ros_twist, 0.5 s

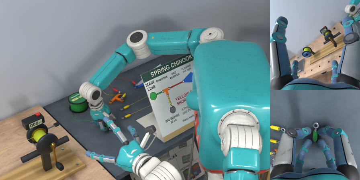R 477 -257 15, -23 -20 -95, 97 -11 -21, 25, tips 0 -20 123, 18 0 122, 0 18 122, -20 0 123. L 393 323 431, 66 -75 -7, -74 -67 5, 126, tips 0 73 123, 73 0 123, 0 -73 123, -73 0 123. Base. Camera 278 1261 1258, 4 -82 -57, -100 -3 -3

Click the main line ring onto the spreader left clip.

right_twist: {linear: {x: 0.000, y: 0.000, z: 0.000}, angular: {x: 0.00, y: 0.00, z: 0.00}}
right_gripper: {position: 0.018}
right_thumb: {thumb_x: 0.000, thumb_y: 0.012, thumb_z: 0.000}
right_index: {index_x: -0.008, index_y: 0.000, index_z: 0.001}
right_middle: {middle_x: 0.000, middle_y: -0.006, middle_z: 0.001}
right_ring: {ring_x: 0.010, ring_y: 0.000, ring_z: 0.000}
left_twist: {linear: {x: 0.000, y: 0.000, z: 0.000}, angular: {x: 0.00, y: 0.00, z: 0.00}}
left_gripper: {position: 0.126}
left_thumb: {thumb_x: 0.000, thumb_y: 0.000, thumb_z: 0.000}
left_index: {index_x: 0.000, index_y: 0.000, index_z: 0.000}
left_middle: {middle_x: 0.000, middle_y: 0.000, middle_z: 0.000}
left_ring: {ring_x: 0.000, ring_y: 0.000, ring_z: 0.000}
cmd_vel: {linear: {x: 0.000, y: 0.000}, angular: {z: 0.000}}
